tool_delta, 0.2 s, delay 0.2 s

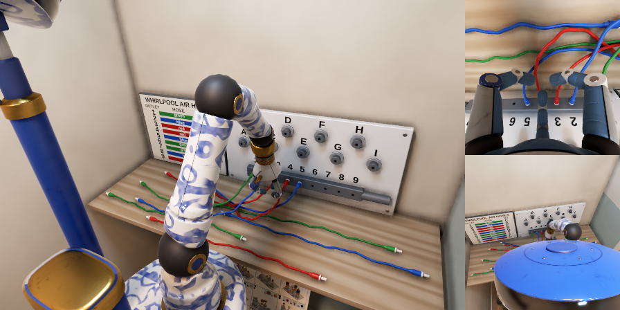R 83 659 860, 11 98 14, -48 -7 88, 26, tips 0 -21 133, 18 10 132, -18 11 133. Base. Camera 1655, -4 50 86, 100 7 0

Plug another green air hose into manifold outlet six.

R574500489509499555501t500500500i500500500m500500500 B500500500
